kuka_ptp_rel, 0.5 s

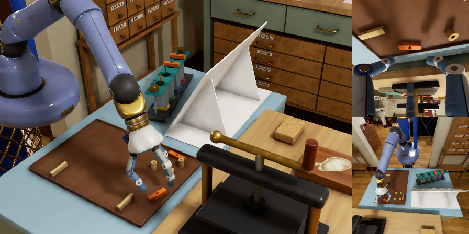R joints -7 51 -25 79 33 27 -75, 724 -117 875, 46 -13 -88, 66 72 24, 77, tips 0 -47 147, 40 23 147, -40 23 146. Torso joints 507. Base. Camera 1264 -802 1660, -48 68 -56, 83 56 -3

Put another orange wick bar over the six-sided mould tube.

PTP_REL {A1 0.69, A2 1.31, A3 1.44, A4 0.69, A5 0.56, A6 -2.75, A7 -0.56}
GRIP(77.3)
